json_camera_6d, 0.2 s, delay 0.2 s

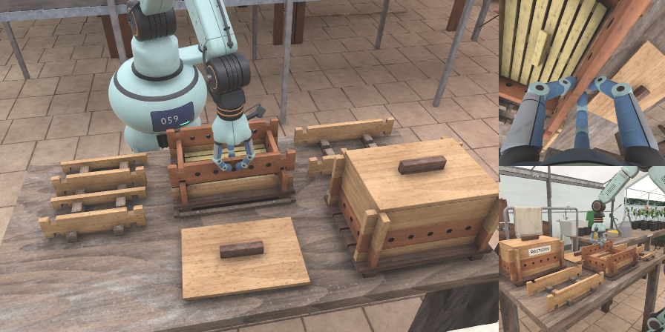R -40 -6 1010, 2 74 67, 18 66 -73, 16, tips 0 -18 147, 12 7 145, -13 8 145. Base. Camera 775, -1 -77 -64
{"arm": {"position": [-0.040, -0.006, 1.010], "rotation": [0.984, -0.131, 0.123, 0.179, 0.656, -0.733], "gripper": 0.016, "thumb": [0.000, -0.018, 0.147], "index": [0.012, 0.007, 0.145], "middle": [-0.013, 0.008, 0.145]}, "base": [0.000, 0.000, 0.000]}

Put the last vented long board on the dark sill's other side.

{"arm": {"position": [-0.040, 0.007, 1.022], "rotation": [0.984, -0.131, 0.122, 0.178, 0.656, -0.733], "gripper": 0.000, "thumb": [0.000, -0.011, 0.143], "index": [0.008, 0.004, 0.143], "middle": [-0.009, 0.005, 0.143]}, "base": [0.000, 0.000, 0.000]}
